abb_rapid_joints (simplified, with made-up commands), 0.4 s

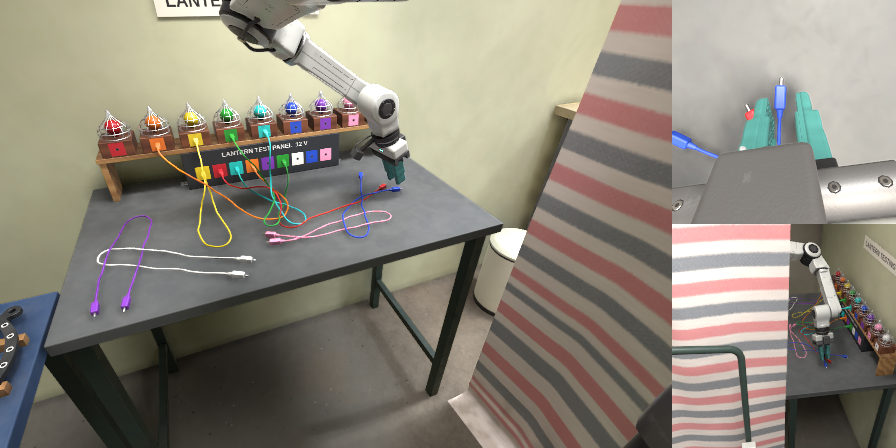R joints -11 81 124 89 -77 -34 -7, 711 -310 874, 7 -37 -93, -98 -19 0, 22. Torso joints 553. Base. Camera -33 187 1309, 76 -33 -56, -39 -92 1
MoveAbsJ [-11.3,80.8,124.3,88.7,-76.9,-34.2,-6.5], v10, fine, tool0;
g_MoveTo 22.1;
Set_torso [553.2];
Set_base [0.0,0.0,0.0];

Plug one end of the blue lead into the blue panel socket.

MoveAbsJ [-9.7,77.4,124.4,80.8,-87.1,-36.2,15.5], v80, fine, tool0;
